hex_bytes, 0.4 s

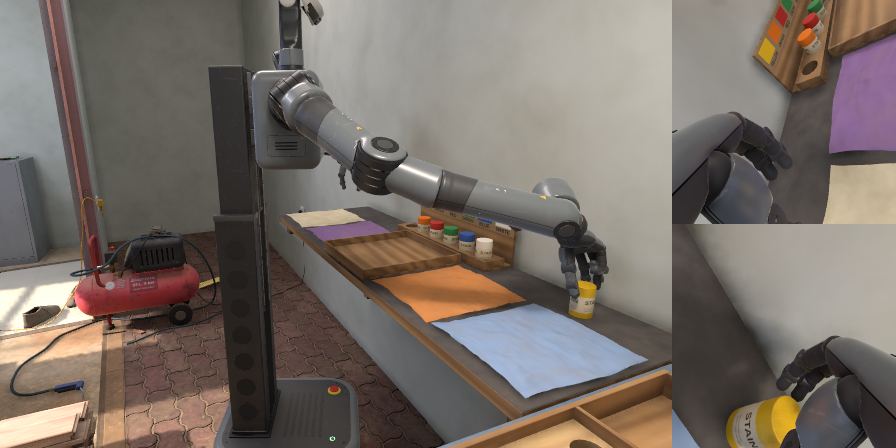R 516 353 819, 15 97 -21, 79 1 61, 60, tips 17 8 124, 27 85 125, 6 86 125, -13 40 67. L 61 282 1722, 5 100 8, -88 1 48, 54, tips 17 -12 124, 27 -82 125, 6 -82 125, -13 -40 67. Base. Camera 1218, 0 25 97, 100 1 0

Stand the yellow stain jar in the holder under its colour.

8077FF8158008008006E27FF8518008057BD8008007BE80080080080080080080080080080070C800800800800800800800800800800800800800800800
